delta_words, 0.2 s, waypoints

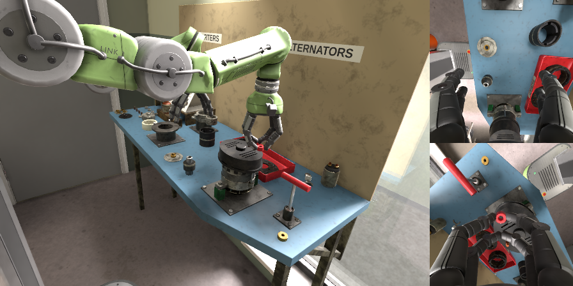R 138 295 626, 0 100 0, -100 0 -5, 14, tips 18 -15 146, 18 15 146, -18 6 143, -18 -6 143. L -73 305 870, 0 100 0, 82 0 57, 126, tips 19 74 147, 18 -73 147, -18 -73 147, -18 74 147. Base. Camera 500, 2 43 90, 100 -4 0

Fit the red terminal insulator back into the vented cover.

R left 8 away 75 cw 28 close 14t500511495i500484493m500494497r500506497 L right 0 ccw 1t500501499i500500500m500500500r500501500 B501500500
